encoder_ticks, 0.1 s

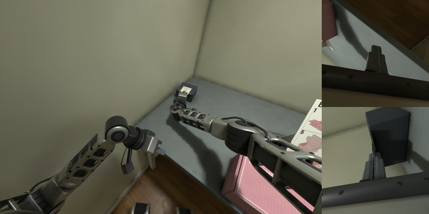R joints 59 2 -93 42 -29 -59 28, 700 -90 868, 97 -21 -9, -9 4 -100, 0. L joints 9 24 -33 131 49 -89 33, 300 22 874, 8 -60 -80, 40 75 -53, 0. Torso joints 421. Base. Camera 121 8 1297, 71 7 -70, 9 -100 0
2715,2076,986,2531,1717,1381,2367,0,2149,2321,1669,3538,2603,1034,2420,0,421,0,0,2048

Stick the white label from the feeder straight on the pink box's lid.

2717,2084,988,2548,1723,1376,2359,0,2149,2321,1669,3539,2603,1034,2421,0,421,0,0,2048
